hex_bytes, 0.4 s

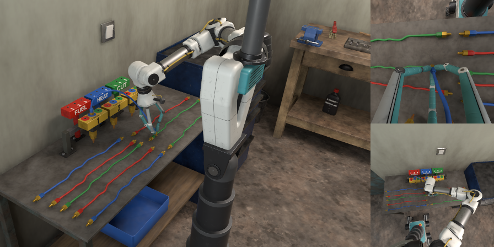R -66 893 1354, 23 97 4, -84 22 -50, 8, tips 0 -9 198, 10 6 198, -9 6 199. Base. Camera 929, 4 53 85, 100 -8 0

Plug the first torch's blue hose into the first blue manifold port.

82883C4BB75F80163ED63800800800800800800800800800800800800
